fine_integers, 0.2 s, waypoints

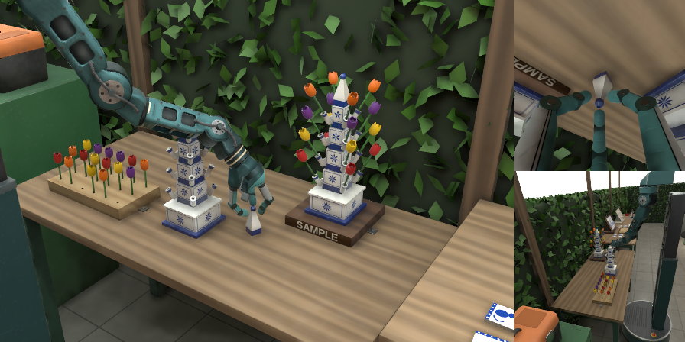R 460 -273 78, 27 3 -96, -12 99 0, 29, tips 0 -23 152, 20 12 153, -20 11 152. Base. Camera -561 -1070 836, 71 54 -45, 60 -80 -1
46031,-27308,7757,-1770,28609,263,2944,0,-2306,15244,2003,1157,15269,-1980,1143,15242,0,0,0

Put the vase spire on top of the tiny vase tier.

46083,-27323,7802,-1758,28518,263,1848,0,-1806,15244,1503,857,15269,-1546,823,15251,24,0,0
